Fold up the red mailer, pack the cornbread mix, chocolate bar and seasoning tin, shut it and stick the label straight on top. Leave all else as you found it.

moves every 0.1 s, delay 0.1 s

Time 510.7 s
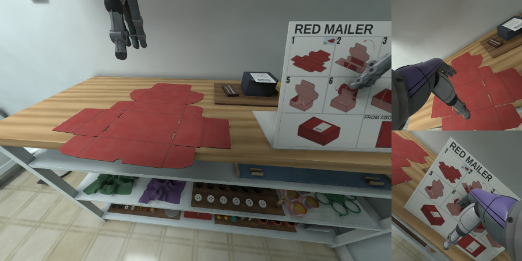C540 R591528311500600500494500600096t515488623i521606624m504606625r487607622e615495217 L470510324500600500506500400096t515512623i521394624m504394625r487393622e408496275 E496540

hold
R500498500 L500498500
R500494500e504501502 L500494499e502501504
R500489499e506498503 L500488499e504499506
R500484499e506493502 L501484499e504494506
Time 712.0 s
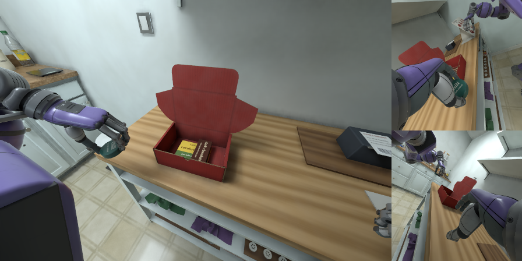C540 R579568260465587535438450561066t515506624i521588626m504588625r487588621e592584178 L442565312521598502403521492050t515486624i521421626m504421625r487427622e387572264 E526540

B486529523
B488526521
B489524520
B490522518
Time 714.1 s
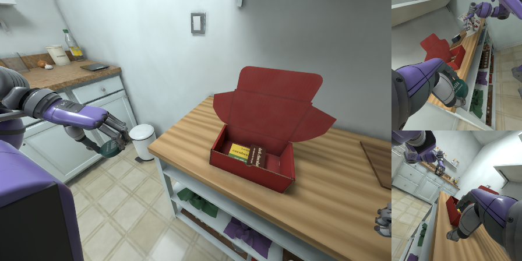C540 R579567260465587535438450561066t515506624i521588626m504588625r487588621e592584179 L442564312521598502403521492050t515487624i521422626m504421625r487427622e387572264 E526540

R500472500e503475500 L500472500e501479505
R500473500e503475500 L500473500e501478504
R500475500e501476500 L500475500e501479502
R500478500e499477499 L500478500e501479500
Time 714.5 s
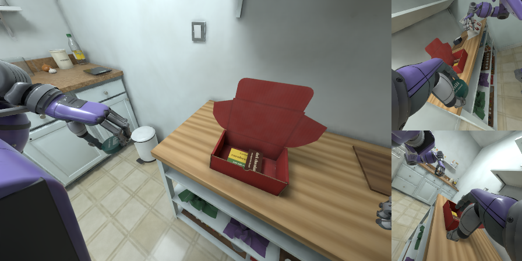C540 R580565262465586536438450560066t515506624i521588626m504588625r487588621e594583180 L443563314521598503403521492050t515487624i521422626m504421625r487427622e389573269 E526540

R500479500e499478499 L500479500e501480499
R500478500e499477499 L500478500e501479499
R500482500e497478498 L500482500e501481498
R500490500499500500500e495482496 L500490500e502485495
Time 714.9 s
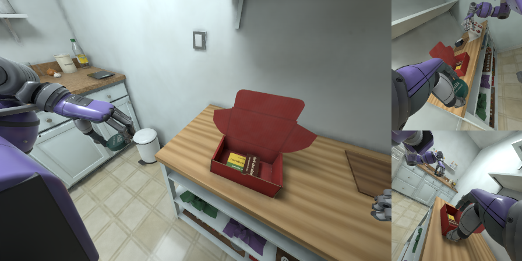C540 R582566265465586536438450560066t515506624i521588626m504588625r487588621e595583183 L445563317521598503403521492050t515487624i521422626m504421625r487427622e390574272 E526540

R500498500e496490497 L500497500499500500500e502493496
hold
hold
hold
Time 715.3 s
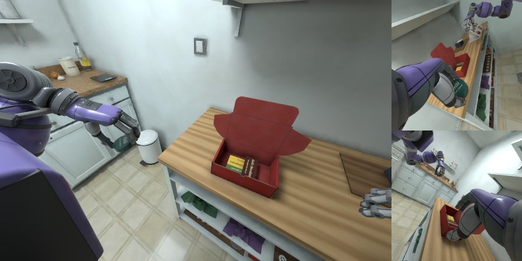C540 R583570267465587535438450561067t515506624i521588626m504588625r487588621e595585184 L446568320521598501403521492050t515487624i521422626m504421625r487427622e392577273 E526540

hold
E497500
E479499
E448498
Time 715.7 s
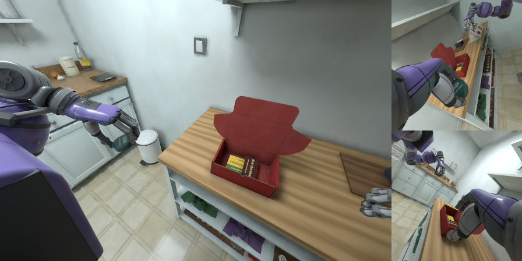C540 R583570267465587535438450560067t515506624i521588626m504588625r487588621e595584185 L446567319521598502403521491050t515487624i521422626m504421625r487427622e392577273 E526540

E418497
E403497
E409497
E436498
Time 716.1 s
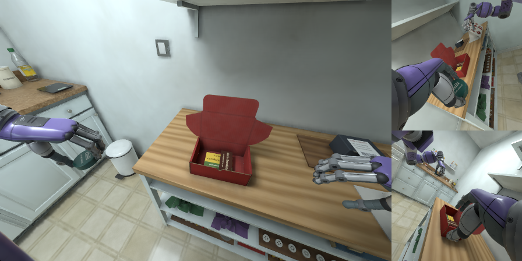C540 R570570289457587525424450541067t515506624i521588626m504588625r487588621e604584212 L424567302520598507409521465050t515487624i521422626m504421625r487427622e385577242 E510539

hold
hold
hold
hold
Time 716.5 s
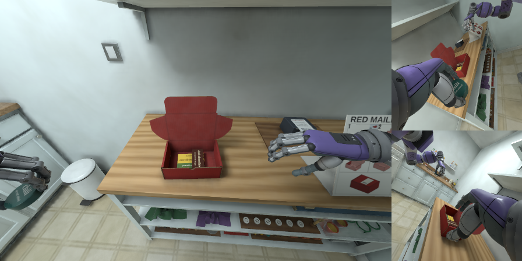C539 R556570303452587515417450524067t515506624i521588626m504588625r487588621e606585236 L410567284518598511418521446050t515487624i521422626m504421625r487427622e385577217 E497539

hold
Lt502480497m500509497
L501500501
L513504510500496501500
L528509522499491501500
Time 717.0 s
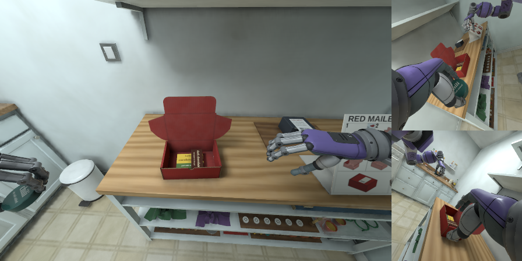C539 R555570303452587514416450523067t515506624i521588626m504588625r487588621e606585236 L410567284518598511418521446050t515487624i521422626m504421625r487427622e385577217 E497539

L538511530499487501500
L542512532499486501500
L543512533500486501500
L544513534500485501500
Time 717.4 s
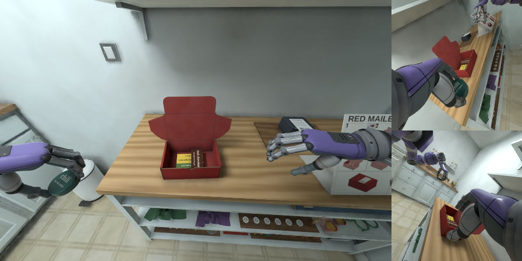C539 R555570303452587514416450523067t515506624i521588626m504588625r487588621e606585236 L424572295514598512428518433050t516487624i521422626m503421625r487427622e384575220 E497539

L543513533500485501500e491484532
L542512532500486500500e503501545
L541512533500486500500e516516554
L543513534500486500500e528525559
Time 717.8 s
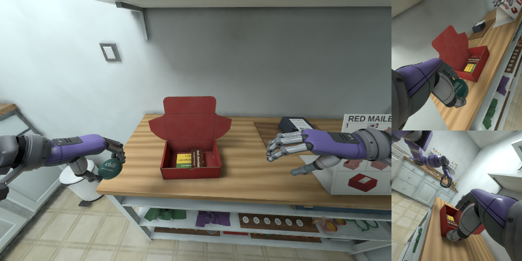C539 R555570303452587514416450523067t515506624i521588626m504588625r487588621e606584236 L442578308509599512443515419050t516487624i521422626m503421625r487427622e381569234 E497539

L543513534500486501500e538527558
L544514534499486501500t500480497
L542515534498487501500
L542517535497488501500
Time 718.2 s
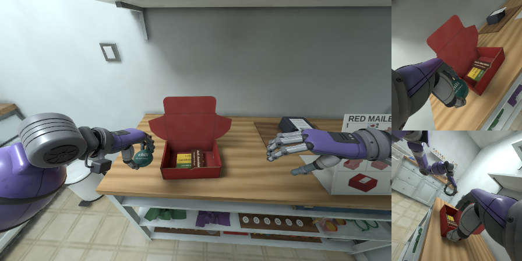C539 R555570303452587514416450523067t515506624i521588626m504588625r487588621e606584236 L459584322505599512460513409050t516487624i521422626m503421625r487427622e395579258 E497539

L541517535497489502500
L541519535496489502500
L537522532497489501500
L531525527497491501500
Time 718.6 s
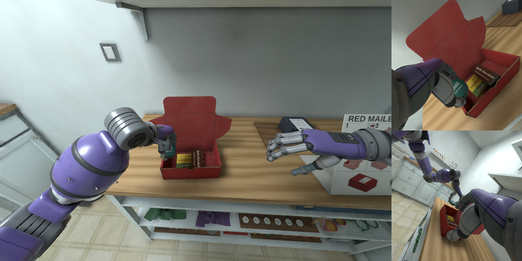C539 R555570303452587514416450523067t515506624i521588626m504588625r487588621e606585236 L476591337502600506476506403050t515487624i521422626m503421625r487427622e416584274 E497539

L520529517499494501500
L510532508
L503534502
L500531501
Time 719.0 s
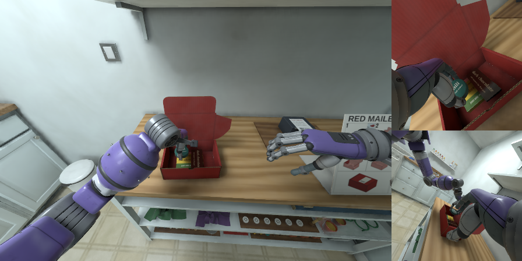C539 R555570303452587514416450523067t515506624i521588626m504588625r487588621e606585236 L485604344500600503485503401050t515487624i521422626m503421625r487427622e427587277 E497539

L500526501
L500518500
L500511499
hold
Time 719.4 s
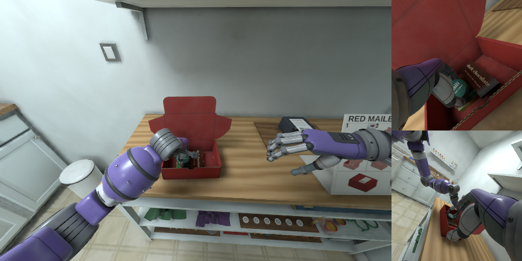C539 R555570303452587514416450523067t515506624i521588626m504588625r487588621e606585236 L486614344500600504485504401050t515487624i521422626m503421625r487427622e426591273 E497539

L500501500
hold
hold
hold
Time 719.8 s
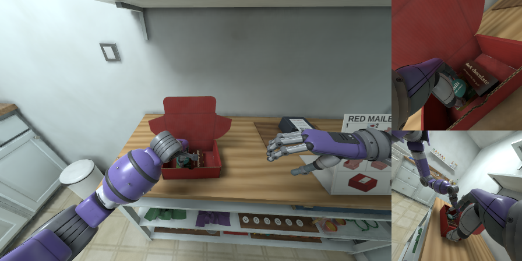C539 R555570303452587514417450523067t515506624i521588626m504588625r487588621e606585236 L486616344500600504485504401050t515487624i521422626m503421625r487427622e426591272 E497539

hold
hold
L501500501
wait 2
R498500504496504504500t500499500m500501500r500501500 Lt499482497i500511498m501508498
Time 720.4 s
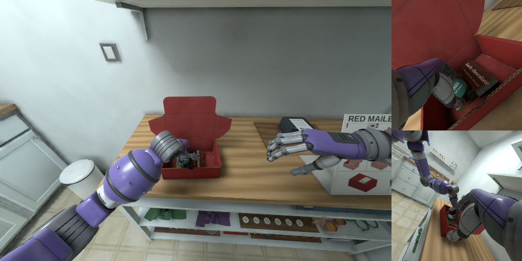C539 R555570303452587514417450523067t515506624i521588626m504588625r487588621e606585236 L486616345500600504485504401050t515487624i521422626m503421625r487427622e427591273 E497539

R496500508492509507500i500501500 Lt500492499i500505499m500503499
R496501510490511509500 Lt501500500i500499500m499500500
R496501510490510509500t501499500m500501500r500501500 Lt501500500m500499500r500499500
R495501510490510509500i500501500 Lt501501500i500499500m500499500r500498500
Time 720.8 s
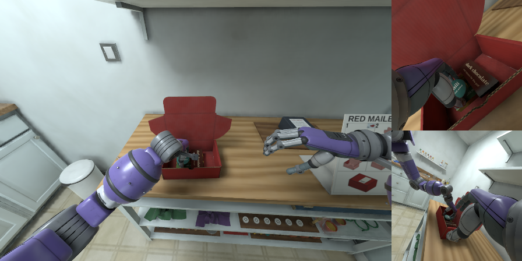C539 R554570306445583511426445538068t514505624i521589626m504588625r487589621e604586236 L486616345500600504485504401053t515488624i521421625m503420625r487427622e427591273 E497539

R495501510490511509500t500499500m500501500 L500498500i500499500
R495501509490511510500t500499500 L500490499t500502500i500497500m500497500r500497500
R495500509491510509500t500498500i500501500m500501500r500501500 L500479498t500503500i500496500m500497500r500495500
R495500509491510509500t500499500 L500467498t500508500i500491500m500491500r500485500e499488513
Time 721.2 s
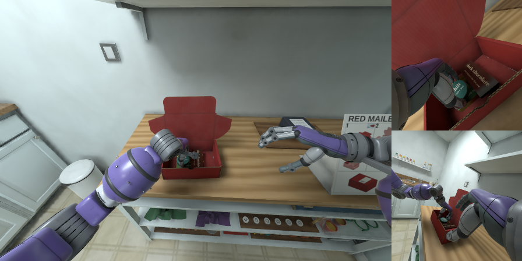C539 R551570310436576508440443557070t515504624i521589626m504589625r487590621e602588234 L486613344500600504485504401056t515490624i521418626m503418625r487424622e427591273 E497539

R495501509490511509500t500499500i500501500m500501500r500502500 L500458497499500499500t500502500i500497500m500497501r500491500e499484516
R496502509490511509500 L496462496499498496500t500505500i500494500m500493501r500489500
R495501509490510509500t500499500i500501500m500501500 L493471496500495492500t500502500i500498500m501498500r500496500
R495501509491510509500 L491482496500492488500t500504500i500496500m501496500r500495500
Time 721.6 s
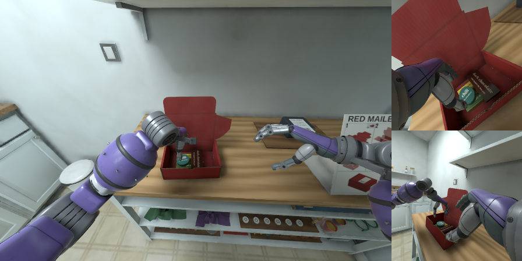C539 R549570314427568508458446573072t515503624i521590626m504590625r487591621e600590232 L485597343504600504487504401068t515495624i521412626m503411626r487412622e426586278 E497539

R495501509491511509500t500499500i500501500m500501500 L491489496500491486500t500502500
R495501509490511509500t500499500 L490492495500490485500t500502500i500498500m500498500r501498500
R495500509490510509500t500499500i500501500m500501500r500501500 L490493496500490485500t500502500i500498500m500498500r501498500
R495501509491510509500t500499500 L490493496500490485500
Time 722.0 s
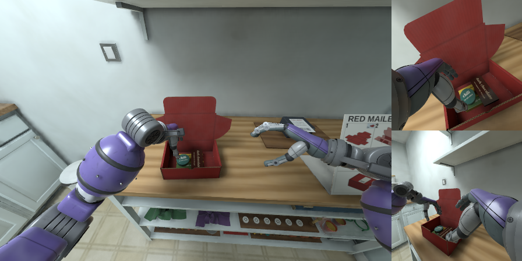C539 R547570318420559511477453585073t515503624i521591626m504591625r487592621e599592230 L482592341524597506502505400074t515498624i521409626m504408625r487408622e423589274 E497539

R495501509490511509500t500499500m500501500 L489493495501489484500i500498500r500498500
R495501508490511509500 L489493495501490484500
R494501508490511509500t500499500i500501500m500501501r500501500 L489493495500490484500t500501500m500499500
R495501508491510509500 L489494496500490485500
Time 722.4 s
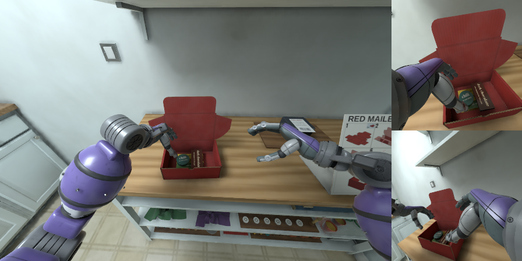C539 R544570322415550516497465594075t515502624i521592626m504592625r487592621e597593229 L478589340545589511518504402077t515499624i522407626m504407625r488406622e421594266 E497539

R495501509491510509500t500499500i500501500m500501500 L490494496500490485500t500502500i499499500m500498500r500499500
R495501509490511509500t500499500 L489494496500490485500t500501500
R494500508490511508500t500499500i500501500m500501500r501501500 L488493497501490485500t500502500i500498500m500498500r500498500
R494500508490510509500 L486492497501490484500t500501500
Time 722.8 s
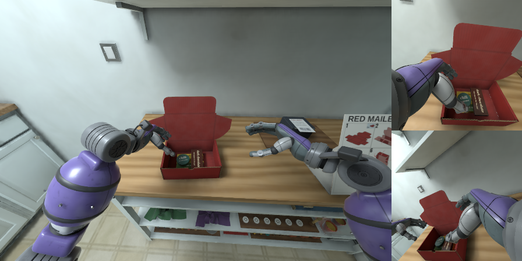C539 R542570326412541523515479597077t515501624i521593626m504593625r487593621e595595229 L474586338561577519533498405080t515501624i521406626m504406625r488405622e421598259 E497539

R495501508491510509500t500499500i500501500m500501500r500501500 L486491497500490484500t500502500i500498500m500498500r500498500
R494501509490511509500 L485490497500490484500t500501500
R494501509490511509500t500499500i500501500m500501500r500501500 L485490498500490485500t500501500i500498500m500498500r500498500
R494501509490511509500 L485490498501490485500t500501500
